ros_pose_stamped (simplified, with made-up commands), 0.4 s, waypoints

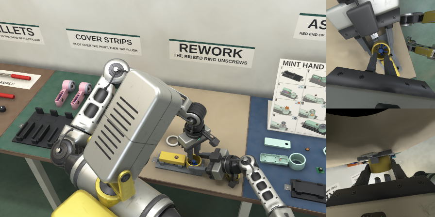R 392 -20 34, -23 90 -37, -97 -25 0, 56. L 393 -11 74, -1 1 -100, -96 28 1, 20. Base. Camera -225 -417 1004, 55 48 -69, 63 -78 -4
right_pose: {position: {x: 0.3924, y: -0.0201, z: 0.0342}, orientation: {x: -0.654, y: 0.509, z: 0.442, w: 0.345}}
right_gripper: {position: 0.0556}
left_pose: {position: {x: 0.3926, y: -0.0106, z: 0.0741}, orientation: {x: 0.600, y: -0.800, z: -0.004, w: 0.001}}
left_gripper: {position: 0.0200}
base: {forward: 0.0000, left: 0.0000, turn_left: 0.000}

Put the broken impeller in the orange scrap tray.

right_pose: {position: {x: 0.3924, y: -0.0202, z: 0.0322}, orientation: {x: -0.654, y: 0.508, z: 0.441, w: 0.345}}
right_gripper: {position: 0.0476}
left_pose: {position: {x: 0.3912, y: -0.0153, z: 0.0739}, orientation: {x: 0.600, y: -0.800, z: -0.002, w: 0.002}}
base: {forward: -0.0002, left: 0.0000, turn_left: 0.000}
